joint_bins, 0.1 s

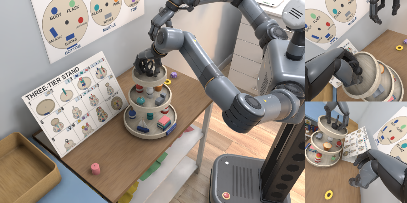R joints 102 75 -74 105 105 -64 15, 599 -128 305, 0 -1 -100, 77 64 0, 42, tips 17 18 124, 26 76 125, 6 76 125, -13 40 67. L joints 101 75 -74 109 97 -65 31, 596 124 295, -1 0 -100, -88 48 1, 37, tips 17 -21 123, 26 -74 124, 6 -74 124, -15 -72 121. Torso joints 542. Base. Camera 393 1017 970, 16 -72 -68, -98 -21 0

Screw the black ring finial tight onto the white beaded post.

128 128 128 128 128 128 128 111 128 128 128 128 128 128 128 128 128 128 128 128 131 125 125 130 118 118 155 78 128 127 128 128 130 128 128 129 128 128 130 128 128 128 128 128
